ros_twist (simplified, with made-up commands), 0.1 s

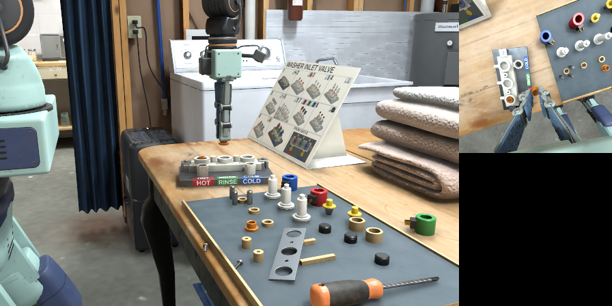R 447 218 899, 0 -1 -100, -2 -100 1, 16. Camera 160 -765 1112, 28 93 -25, 96 -29 0

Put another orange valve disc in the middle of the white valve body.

twist: {linear: {x: 0.067, y: 0.205, z: -0.049}, angular: {x: 0.00, y: 0.00, z: 0.00}}
gripper: {position: 0.013}
